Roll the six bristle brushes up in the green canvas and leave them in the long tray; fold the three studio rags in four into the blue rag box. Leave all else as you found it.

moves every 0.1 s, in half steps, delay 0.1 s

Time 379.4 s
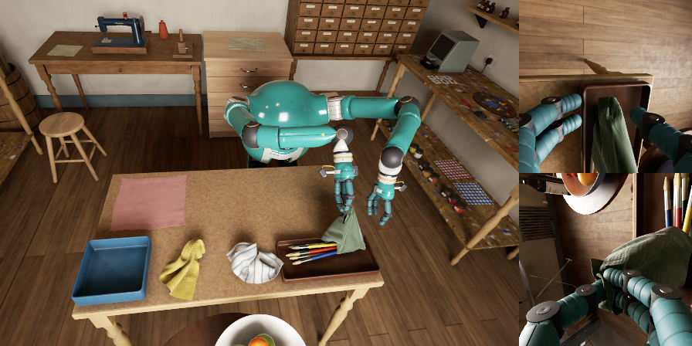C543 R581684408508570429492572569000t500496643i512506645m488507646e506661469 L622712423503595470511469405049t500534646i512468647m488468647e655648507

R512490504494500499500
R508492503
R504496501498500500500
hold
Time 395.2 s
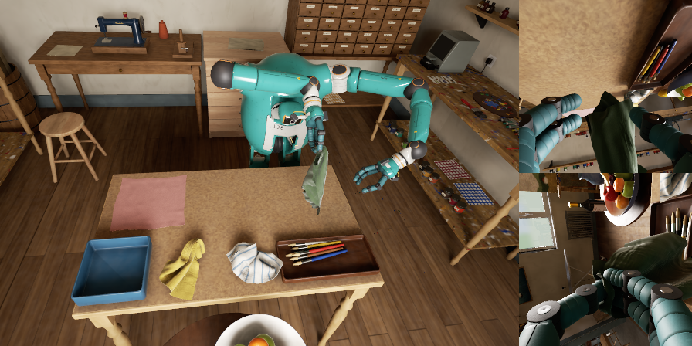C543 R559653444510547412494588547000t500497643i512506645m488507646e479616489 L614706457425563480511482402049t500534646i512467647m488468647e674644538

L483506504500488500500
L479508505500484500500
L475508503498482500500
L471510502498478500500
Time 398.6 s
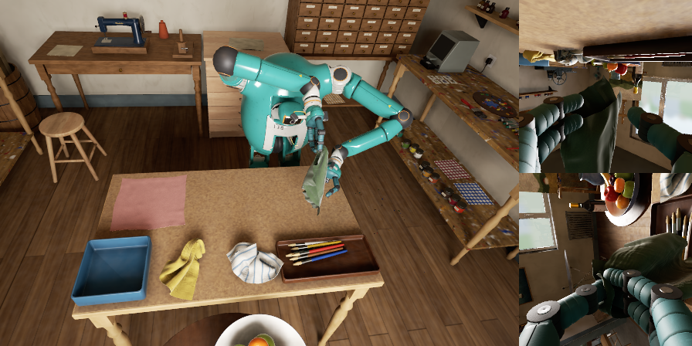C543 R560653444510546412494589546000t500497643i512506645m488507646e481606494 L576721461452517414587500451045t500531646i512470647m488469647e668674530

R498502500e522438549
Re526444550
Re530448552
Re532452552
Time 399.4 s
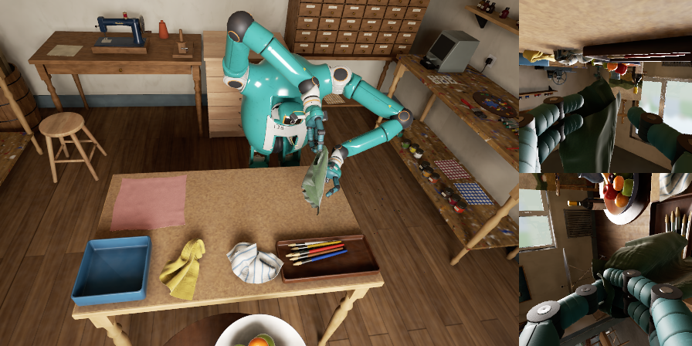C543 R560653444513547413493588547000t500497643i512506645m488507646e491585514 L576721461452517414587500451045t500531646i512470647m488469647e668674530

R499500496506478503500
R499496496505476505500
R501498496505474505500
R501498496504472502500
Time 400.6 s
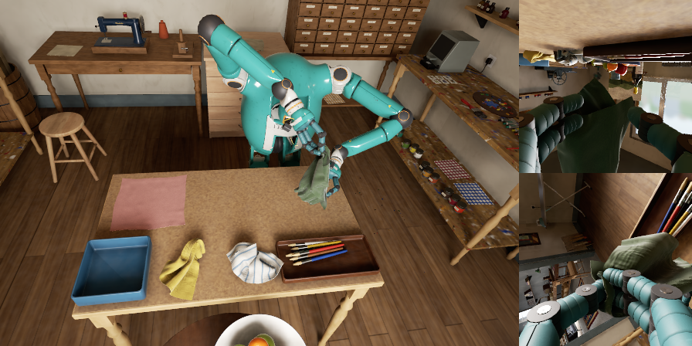C543 R560652441559555441459583537000t500497643i512506645m488507646e468589513 L576721461452517414587500451045t500531646i512470647m488469647e668675530

R503496492499472494500
R501494494497472494500
R501498494497474494500
R499500496499478494500e496510487
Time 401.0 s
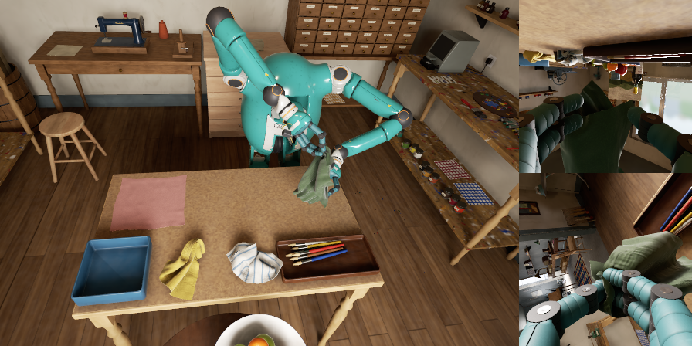C543 R561652440571552452456585528000t500497643i512506645m488507646e474584517 L576721462452517414587500451045t500531646i512470647m488469647e667674530

R499500496499480494500e482518480
R501498496497482494500
R502496496497484496500e482518480
R502498496499486496500
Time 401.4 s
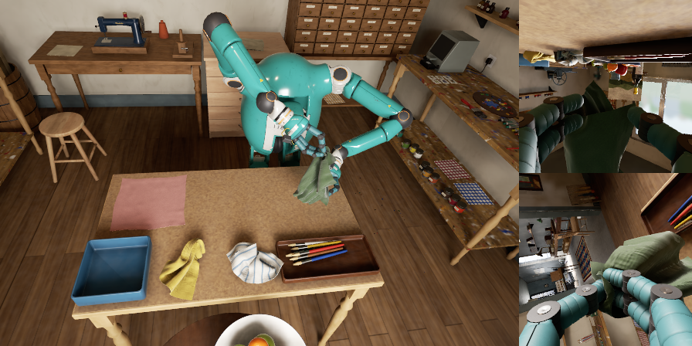C543 R561652440579548462456587520000t500497643i512506645m488507646e472587513 L576721461452517414587500451045t500531646i512470647m488469647e667675530

R498502498499490496500
hold
hold
hold
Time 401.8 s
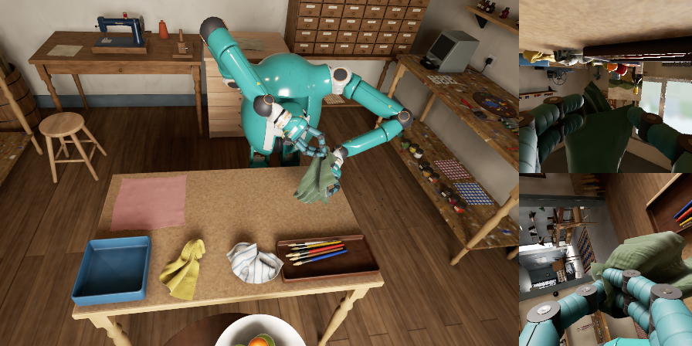C543 R561651439582546467457589517000t500497643i512506645m488507646e470590511 L576721461452517414587500451045t500531646i512470647m488469647e668675529

hold
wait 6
Lm500501500
L499500496500506500500
L499500492498514500500t500499500i500501500
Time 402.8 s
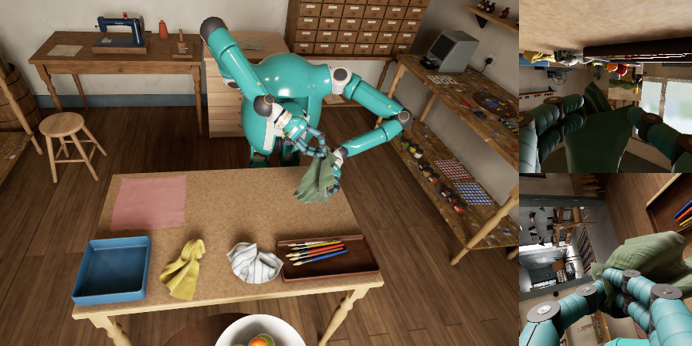C543 R561652439582547467457589517000t500497643i512506645m488507646e470590511 L576721461452517414587500451045t500531646i512470647m488469647e668675530

L503498490498518502500m500501500
L503500490500522502500
L502500488498526502500m500501500
L502498488498528502500t500499500
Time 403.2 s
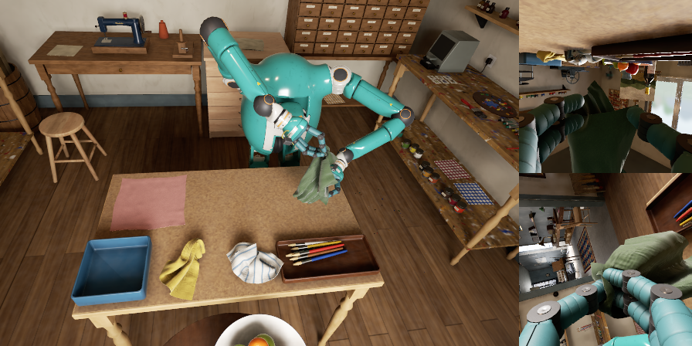C543 R561652439582546467457589517000t500497643i512506645m488507646e470590511 L576721460441516421580500440044t500531646i512470647m488470647e670673532

L504500486498528502500i500501500m500501500
L502502484498528502500e496494498
L500502486498528504500m500501500e489480476
L498498486498528504500t500499500
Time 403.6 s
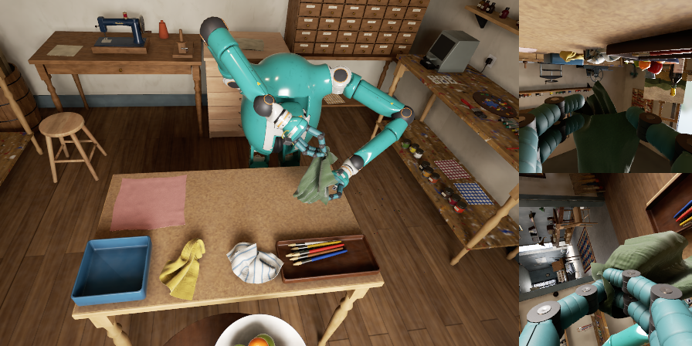C543 R561652439582547467457588517000t500497643i512506645m488507646e470590511 L576722457426514434566500425042t500530646i512471647m488471647e671674534

R498506498502500500500 L497506490498526504500i500501500m500501500
L498498488498524504500
L497500490498522504500t500496499i500503499m500503499
L497500490498518504500t500499500i500501500m500501500
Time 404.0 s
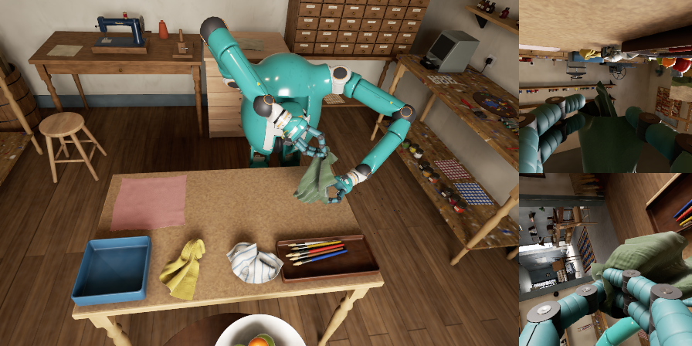C543 R561652439582547467457589517000t500497643i512506645m488507646e470590511 L576722454414511449551500414041t500529646i512471647m488472647e666668526

L495502491500512502500t500496499i500503499m500503499
L493500491500508500500t500501500i500500501m500500501
L491500491
L485500492
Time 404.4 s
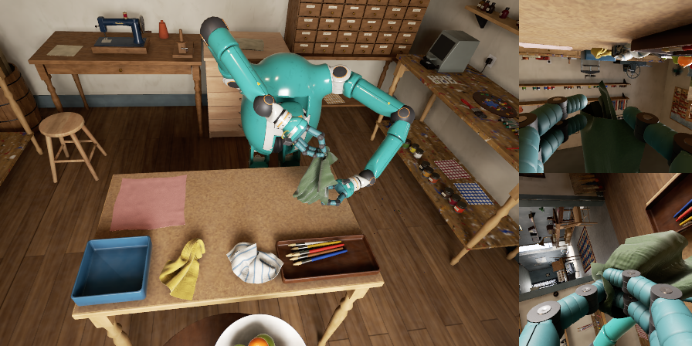C543 R561652439582547467457588517000t500497643i512506645m488507646e470590511 L575722452409509459542499409037t500527645i512473646m488473646e662666520

L477502491
L471504490
L469504490i500500499
L469502490
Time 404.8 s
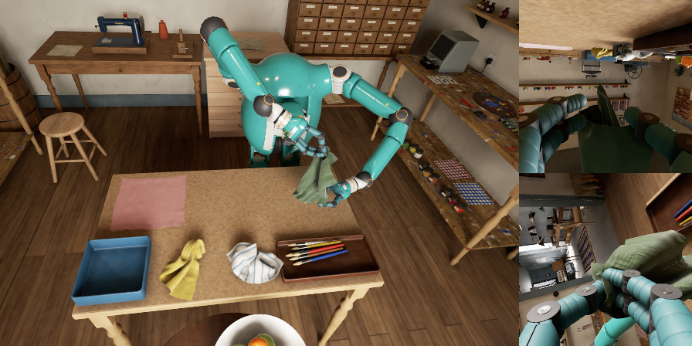C543 R561652439582547467457588517000t500497643i512506645m488507646e470590511 L570722451409509459542499409038t500528645i512473647m488473647e660667518

L475500493
L482502496
hold
hold
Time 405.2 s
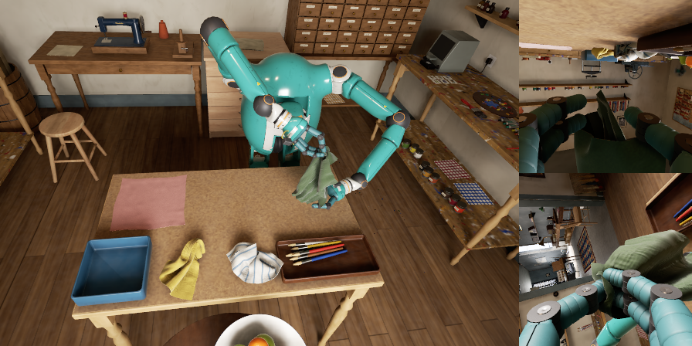C543 R561652439582547467457588517000t500497643i512506645m488507646e470590511 L565723449409509459542499409038t500528645i512473646m488473647e657669516

L500500500500500502500
Lt500496500i500504500m500506499
hold
Li500504500
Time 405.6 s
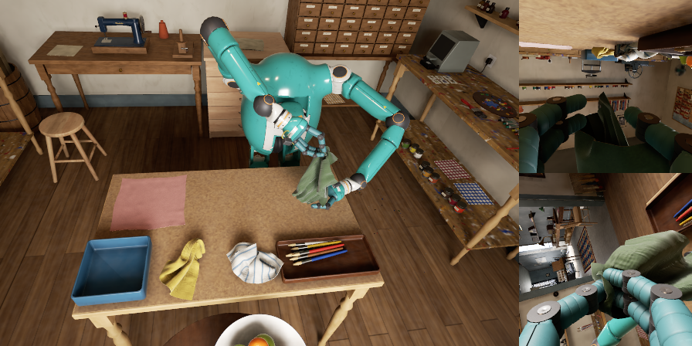C543 R561652439582547467457588517000t500497643i512506645m488507646e470590511 L565723449409508459542500409037t500528645i512473646m488473647e657670516

Lt500496500i500504500m500505500
Lt500496500i500504500m500504500
Li500504500m500504500
Lt500496500i500504500m500504500
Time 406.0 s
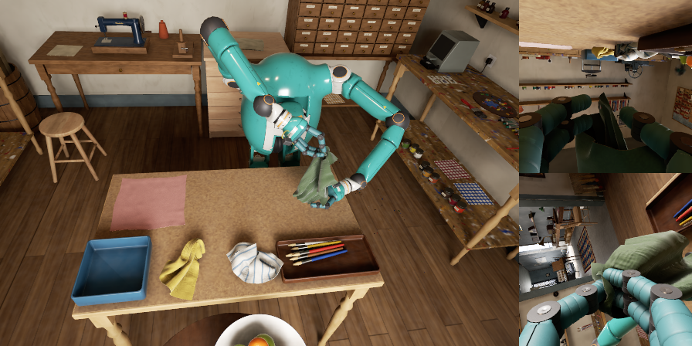C543 R561652439582547467457588517000t500497643i512506645m488507646e470590511 L565723449409508459542500409026t500522645i512478646m488480646e657670516

Lt500496500i500504500m500504500
Li500504500m500504500
Lt500496500i500504500m500504500
Lt500496500i500504500m500504500
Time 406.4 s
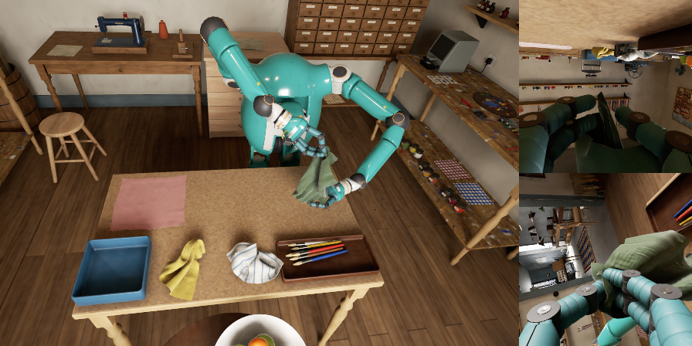C543 R561652439582547467457588517000t500497643i512506645m488507646e470590511 L565723449409508459542500409018t500518645i512483646m488484646e657670516

Li500504500m500504500
Lt500496500i500504500m500504500
Lt500496500i500504500m500504500
Li500504500m500504500
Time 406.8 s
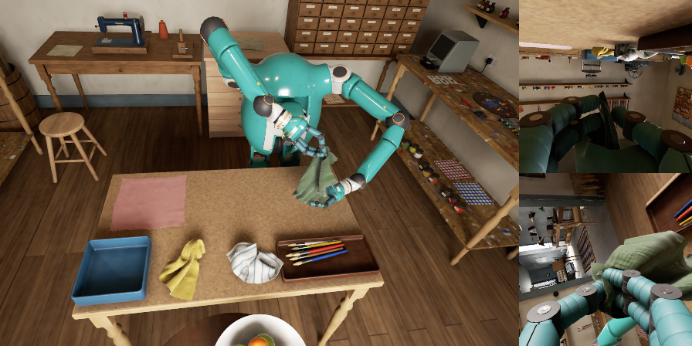C543 R561652439582547467457588517000t500497643i512506645m488507646e470590511 L565723449409508459542500409009t500514645i512487646m488489646e657670516

Lt500496500i500504500m500505500
Lt500496500i500504500m500505500
Li500504500m500505500
Lt500496500i500504500m500505500
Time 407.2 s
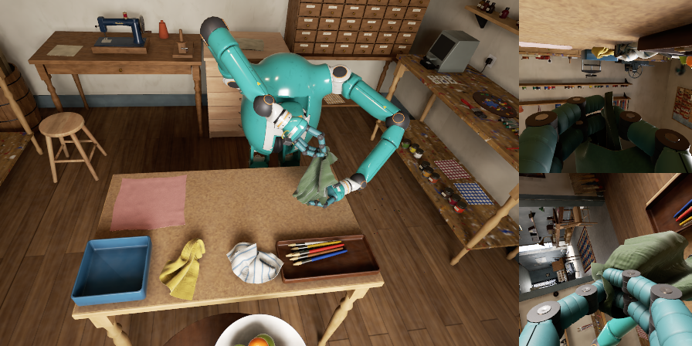C543 R561652439582547467457588517000t500497643i512506645m488507646e470590511 L565723449409508459542500409000t500509645i512491646m488494647e657670516

Lt500496500i500504500m500505500
Li500504500
Lt500495500i500505500
Lt500494500i500505500
Lt500491496i500506497m500509496
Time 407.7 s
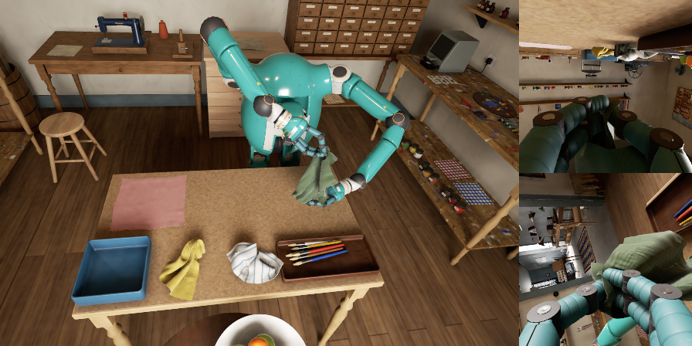C543 R561652439582547467457588517000t500497643i512506645m488507646e470590511 L565723449409508459542500409000t500507646i512495647m488496648e657670516

Lt500483490i500514493m500516492
Lt500476485i500520489m500521489
Li500519490
Lt500478487
hold
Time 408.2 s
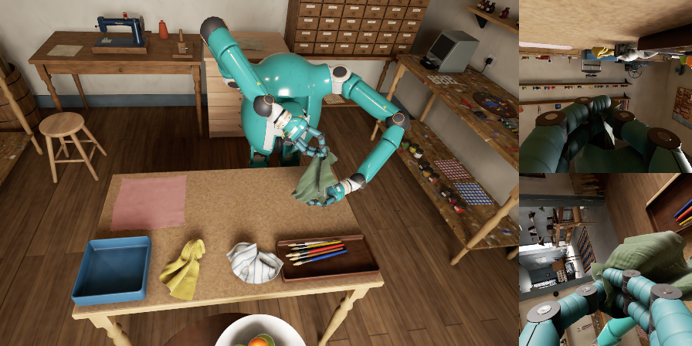C543 R561652439582547467457588517000t500497643i512506645m488507646e470590511 L565723449409508459542500409000t500505646i512497647m488497647e657670516

hold
hold
hold
R502500500e485510494
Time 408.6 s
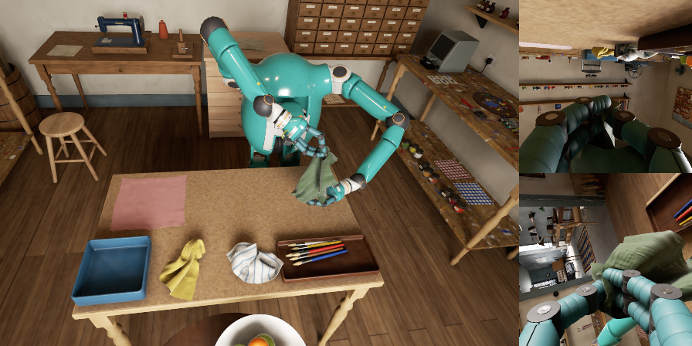C543 R561652439582547467457588517000t500497643i512506645m488507646e470590511 L565723449409508459542500409000t500505646i512497647m488497647e657670516

Re474520486
Re468524486
Re472524486
Re473522488 L500498500
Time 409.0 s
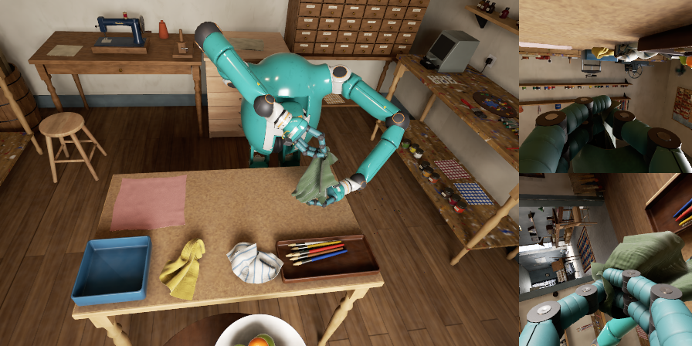C543 R561652439582547467457588517000t500497643i512506645m488507646e465593508 L565723449409508458542500409000t500505646i512497647m488497647e657670516

Re476524487
R500504500e479522487
Re481516493
R500502502500498500500e483520490
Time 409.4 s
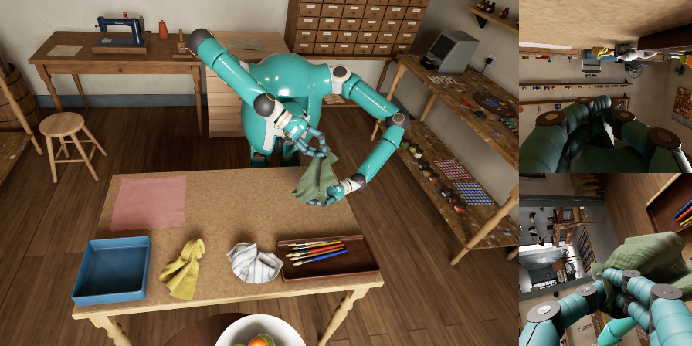C543 R561651439582546467457589517000t500497643i512506645m488507646e460598506 L565723449409508458542500409000t500505646i512497647m488497647e657670516

Re481520491
Re485518492
Re489518491
Re485520492
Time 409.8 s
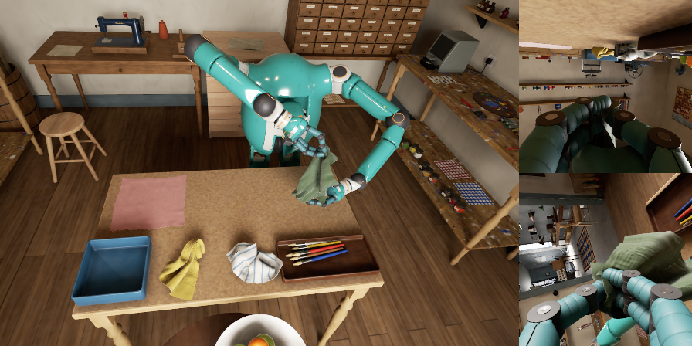C543 R561652439582546467457589517000t500497643i512506645m488507646e456603504 L565723449409508459542500409000t500505646i512497647m488497647e656670516

Re485522490
R500500500500500502500e485522490
Re487522490
Re485524492
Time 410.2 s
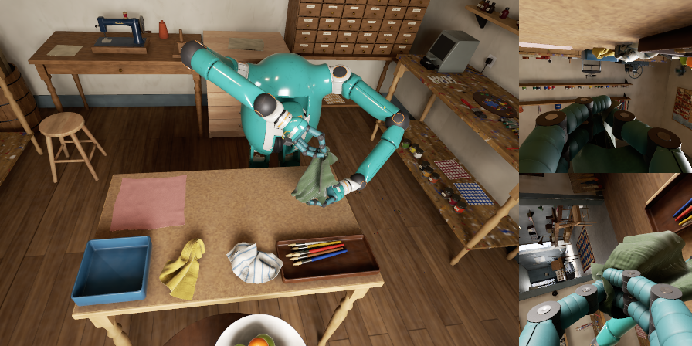C543 R561652439582547467456588517000t500497643i512506645m488507646e454607502 L565723449409508459542500409000t500505646i512497647m488497647e657670516

Re485528490
Re486532486
Re486534486
Re486536486
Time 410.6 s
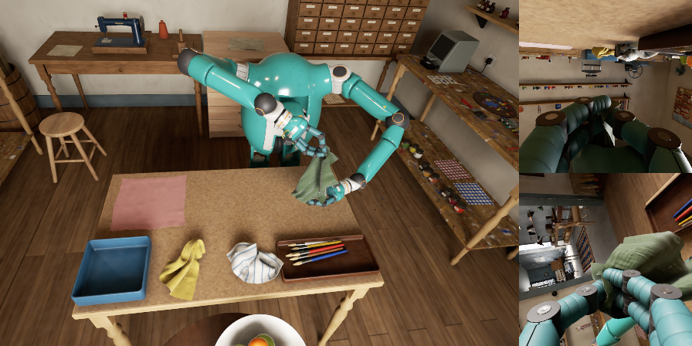C543 R561652439582547467457588517000t500497643i512506645m488507646e451612500 L565723449409508459542500409000t500505646i512497647m488497647e656670516

R500496502e488538486
Re486546484
R494504499500502500500e487536490 L501494494500498498500
R484512498504506502500e490512501 L500484482499494494500
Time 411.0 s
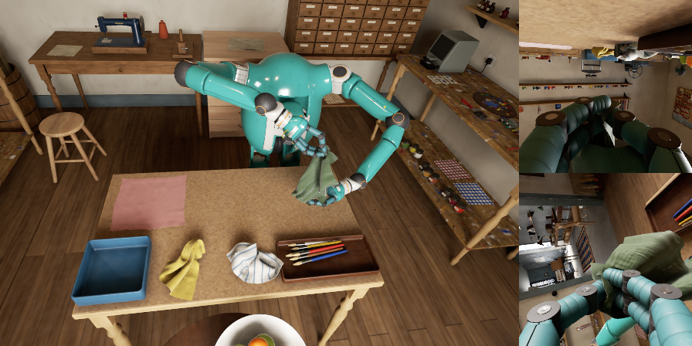C543 R561652439582547467457588518000t500497643i512506645m488507646e448621497 L565723449409509458542500409000t500505646i512497647m488497647e656670516

R476514499507510505500e489490511 L500472470495492489500
R470522498509514505500 L499468462496490485500
R466524496509516505500 L502464456496488483500
R464524497509516507500 L500454450496488481500
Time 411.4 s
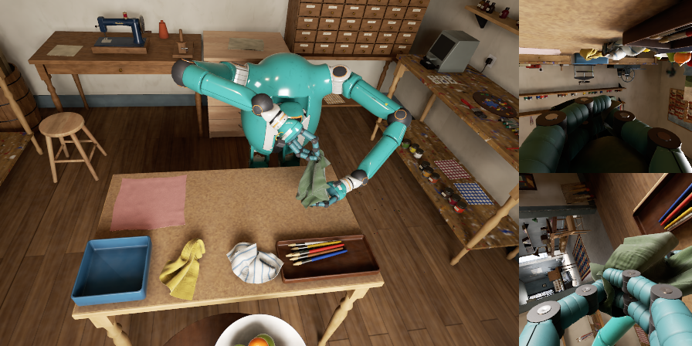C543 R555656439577551463456586526000t500497643i512506645m488507646e445621498 L565717442413515452547493412000t500505646i512497647m488497647e657666515

R460528495509518507500 L500456454497488479500
R462530495509520507500 L499454458497490479500
R464528495509520507500 L501456464499490478500
R466528498509518507500 L500454472499492478500i500517491
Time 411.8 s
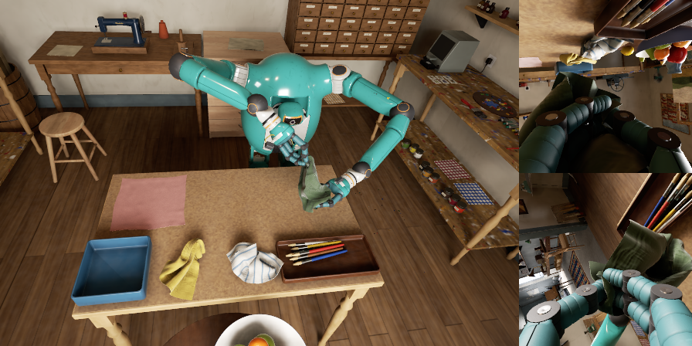C543 R547662438569557456456582538000t500497643i512506645m488506646e443617502 L565708432421526445552483417000t500505645i512497647m488497648e656658513

R468528498507516505500 L500458482499492480500
R470528498505514505500 L502460488500492482500
R472528496505514505500 L501458492500494482500
R472528498505514505500 L499454494500496482500e492452501
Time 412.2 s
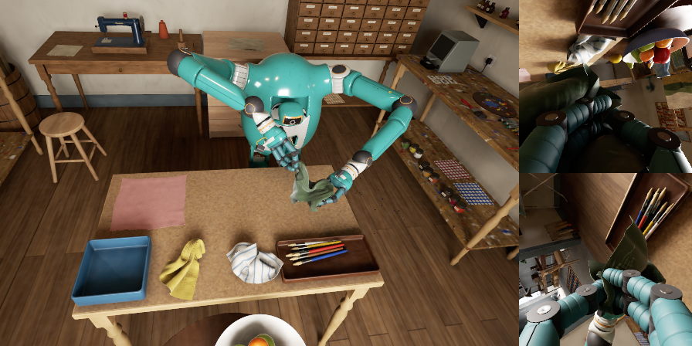C543 R540668437562562452458578547000t500497643i512506645m488506646e441615504 L565699428429537440554475420000t500505645i512498647m488497648e656651513

R470530498503514504500 L501458496502494484500e490444501
R472530498503514504500 L502456496502494484500e486438500
R476534501503514504500 L502462496502496482500e484438500
R480526499502514502500 L502454496502496482500e479432503
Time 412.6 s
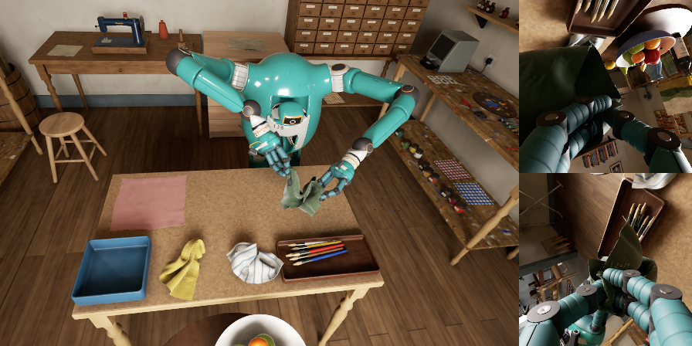C543 R533675437554566448461575554000t500497643i512506645m488506646e440615506 L566690427437546438554468422000t500505645i512498646m488497648e654640513

R484526502504512502500 L502456500502496482500e477432505
R488524502503512504500 L500456502502498482500e475434505
R493522505501512504500 L502462502502498482500e477444505
R499520506502512502500 L503460504502498482500e483452510
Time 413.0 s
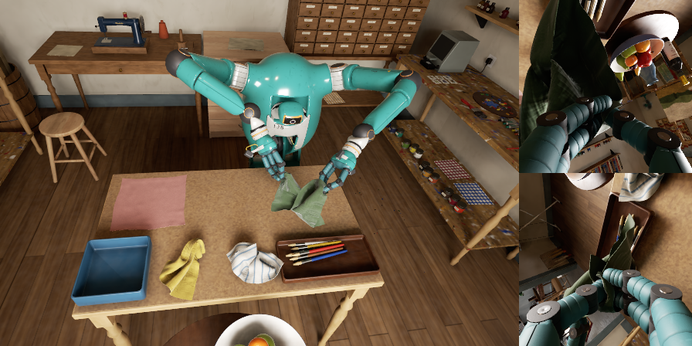C543 R530680437548568444465573558000t500497643i512506645m488506646e440616505 L567680426445555437551462423000t500504645i512498646m488497648e649626514

R503516506500512502500 L502456512504498482500
R503518508500514502500 L504458519505498480500
R503518510502514502500 L505460525505500480500
R503514510500512502500 L504460529504500482500
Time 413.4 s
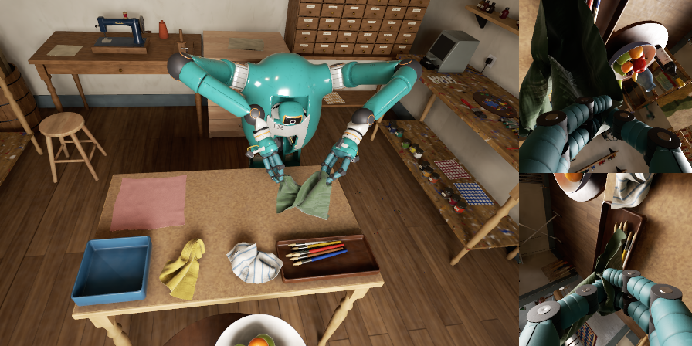C543 R530684439541568440470572562000t500497643i512506645m488506646e441618503 L568672429454563438546457422000t500504645i512498646m488497648e646616517

R505514511500512502500 L504460533506500483500
R505514511500512502500 L503462537507502481500
R506510513500512500500 L505460537505502480500
R506508513498512500500 L507462537505502480500
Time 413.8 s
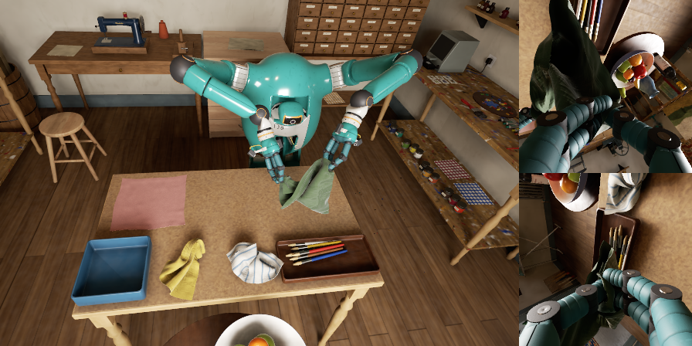C543 R531687441535569436474572564000t500497643i512506645m488506646e444619501 L569663437463571441539454420000t500504645i512498646m488497648e645609521

R508506513498512502500 L507460539505502480500
R510506513498512502500 L508460543507502479500
R516504514498512500500 L512458550507504477500e492464529
R520504515498514500500 L515458554507504477500e492464531
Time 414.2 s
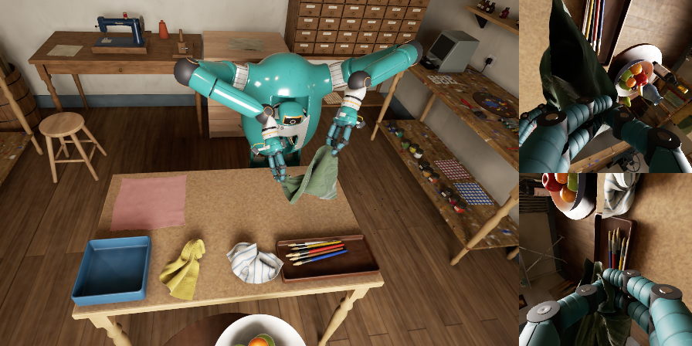C543 R534688444528568432481573565000t500497643i512506645m488506646e449619497 L572653447475579444530451418000t500504645i512498646m488497648e644601528

R522502517496514499500 L516458561507504475500e497466536
R524504517496514499500 L518460563507504475500e498470534
R524502517496514499500 L516460561507504477500
R524504515496512499500e546496484 L515466556507504479500
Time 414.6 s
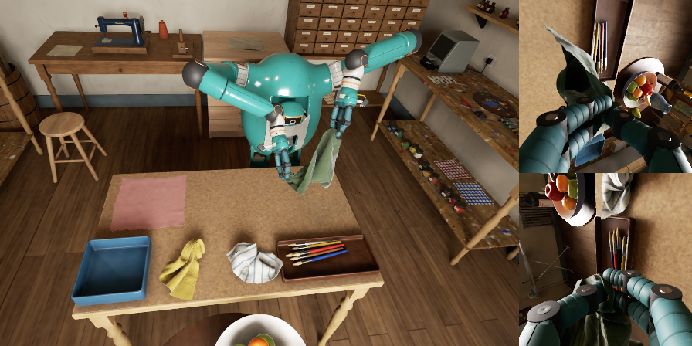C543 R538689447522566428488575565000t500497643i512506645m488506646e455619494 L576645459486584448520451415000t500504645i512498646m488497648e644595534

R521500513496510499500 L512470548507504481500
R517500510496508499500 L511474538506504485500
R511502507498506500500 L507484525505504491500
hold
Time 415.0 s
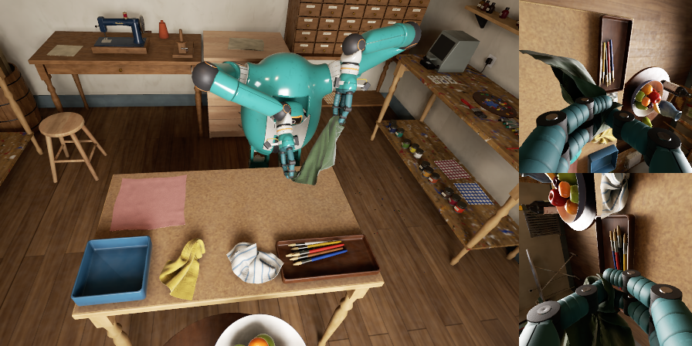C543 R542689450517564425493577564000t500497643i512506645m488506646e465619490 L579639469496588452510453413000t500504645i512498646m488497648e643591539

L500500502500500498500
hold
R500498500 L500500500
hold
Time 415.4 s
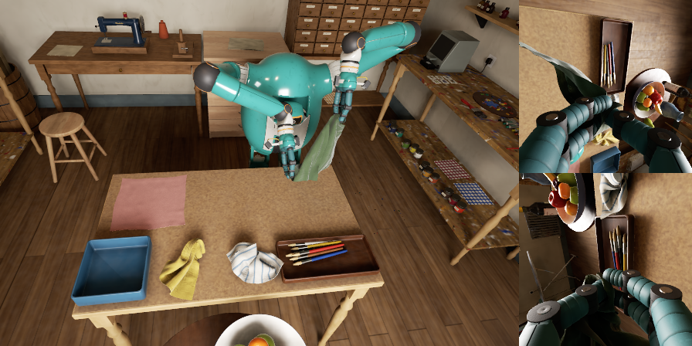C543 R542689450517564425493577564000t500497643i512506645m488506646e465619490 L579639469497588452510453412000t500504645i512498646m488497648e643591539

hold
hold
hold
hold
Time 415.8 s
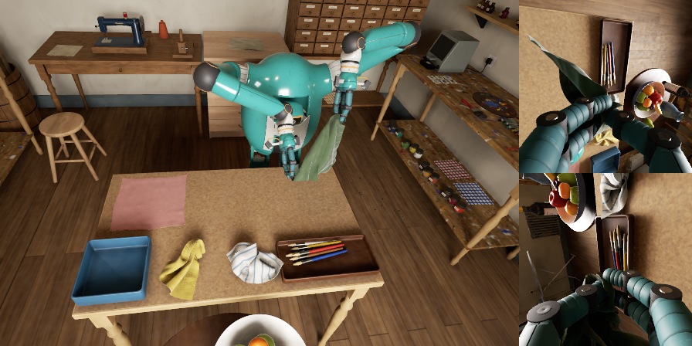C543 R543689450517564425493577564000t500497643i512506645m488506646e465619490 L579639469497588452510453412000t500504645i512498646m488497648e643591539

hold
hold
Rt500510495i500492496m500490496
Rt500490505i500512504m500511504
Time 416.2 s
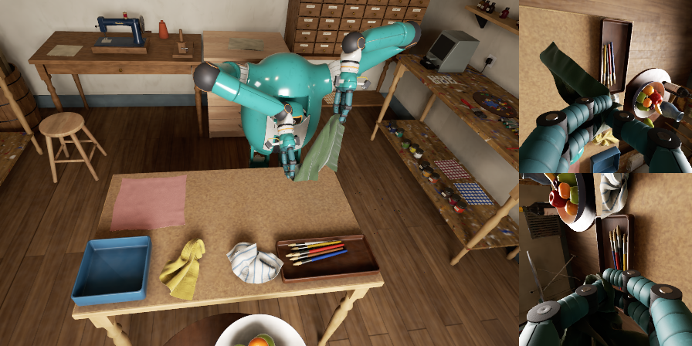C543 R543689450517564425493577564000t500497643i512506645m488506646e465619490 L579639469497588452510453412000t500504645i512498646m488497648e643591539

Rt500460510i500541507m500541507
Rt500438506i500562503m500553505
Rt500443500i500555498m500555498
Rt500464495i500534494
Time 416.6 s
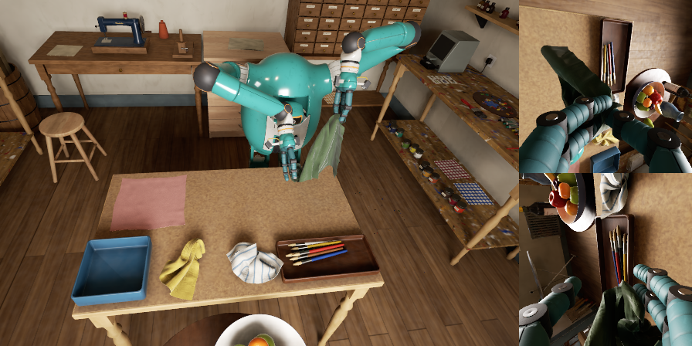C543 R543689450517564425493577564077t500454653i512549653m488546653e465619490 L579639469497588452510453412000t500504645i512498646m488497648e643591539

Rt500481494i500516495m500520494
hold
Rt500494498
hold
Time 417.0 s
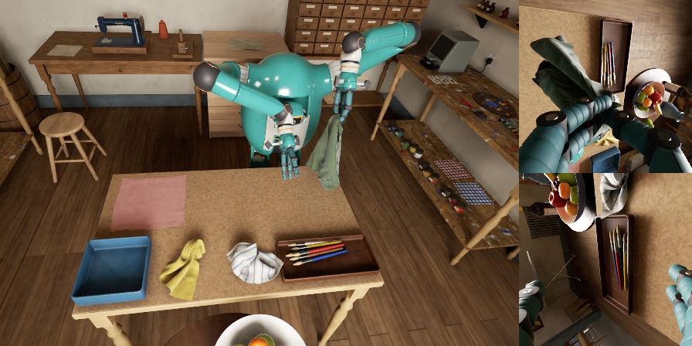C543 R543689450517564425493577564126t500427646i512573647m488573647e465619490 L579639469497588452510453412000t500504645i512498646m488497648e643591539

hold
hold
hold
Rt500501500
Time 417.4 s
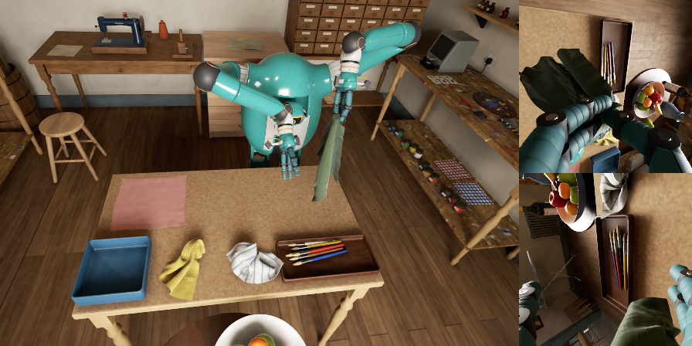C543 R543689450517564425493577564126t500424646i512573647m488574647e465619490 L579639469497588452510453412000t500504645i512498646m488497648e643591539

hold
hold
hold
hold
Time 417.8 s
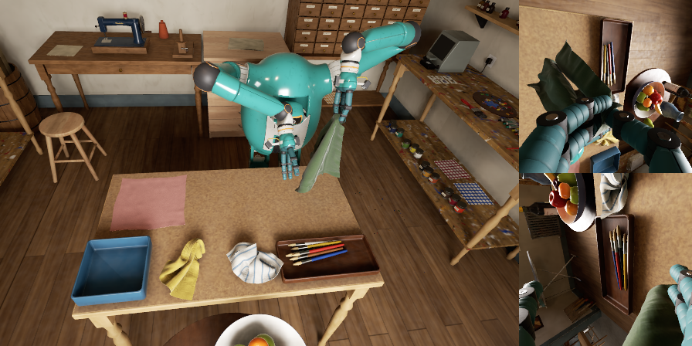C543 R543689450517564425493577564126t500425646i512573647m488574647e465619490 L579639469497588452510453412000t500504645i512498646m488497648e643591539

hold
hold
hold
hold
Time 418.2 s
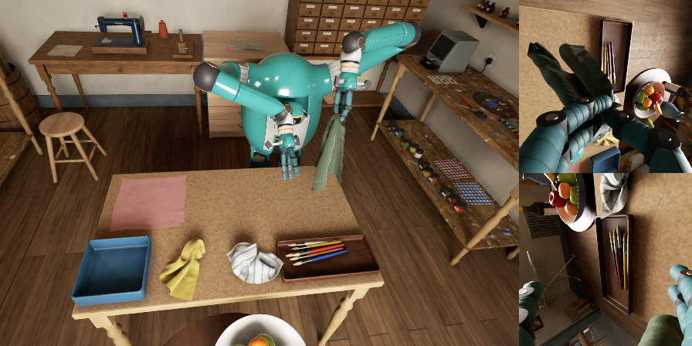C543 R543689450517564425493577564126t500425646i512573647m488574647e465619490 L579639469497588452510453412000t500504645i512498646m488497648e643591539

hold
hold
hold
hold
